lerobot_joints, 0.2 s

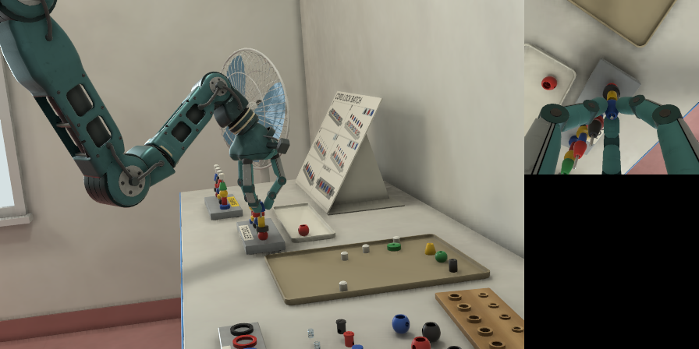R joints -31 17 109 -23 -92 -152, 467 178 876, 1 -2 -100, -100 9 -1, 12, tips 0 -14 152, 13 7 152, -12 7 153. Torso joints 661. Base. Camera 182 -1030 1163, 23 96 -18, 96 -25 -9
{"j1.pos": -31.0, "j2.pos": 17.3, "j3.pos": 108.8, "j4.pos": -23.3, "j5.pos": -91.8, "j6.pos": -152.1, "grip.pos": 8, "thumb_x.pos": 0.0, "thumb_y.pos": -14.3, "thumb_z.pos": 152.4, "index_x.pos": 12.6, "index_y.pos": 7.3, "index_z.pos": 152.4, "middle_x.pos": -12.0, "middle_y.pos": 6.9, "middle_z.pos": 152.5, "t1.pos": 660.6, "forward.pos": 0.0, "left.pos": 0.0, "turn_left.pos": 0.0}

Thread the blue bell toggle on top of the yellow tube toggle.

{"j1.pos": -31.0, "j2.pos": 16.4, "j3.pos": 107.7, "j4.pos": -23.4, "j5.pos": -89.8, "j6.pos": -151.2, "grip.pos": 0, "thumb_x.pos": 0.0, "thumb_y.pos": -5.9, "thumb_z.pos": 148.4, "index_x.pos": 0.7, "index_y.pos": 0.9, "index_z.pos": 145.5, "middle_x.pos": -0.2, "middle_y.pos": 0.6, "middle_z.pos": 145.7, "t1.pos": 660.7, "forward.pos": -0.1, "left.pos": 0.0, "turn_left.pos": 0.0}
